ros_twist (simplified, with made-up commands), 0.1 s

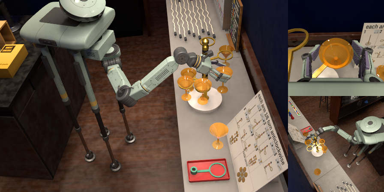R 921 -47 1135, 81 30 -50, 35 -94 1, 88. Base. Camera 1136 -1261 2209, -36 62 -70, 91 39 -12

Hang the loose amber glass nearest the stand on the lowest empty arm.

twist: {linear: {x: 0.000, y: 0.000, z: 0.000}, angular: {x: 0.01, y: -0.02, z: 0.00}}
gripper: {position: 0.104}
cmd_vel: {linear: {x: 0.000, y: 0.000}, angular: {z: 0.00}}
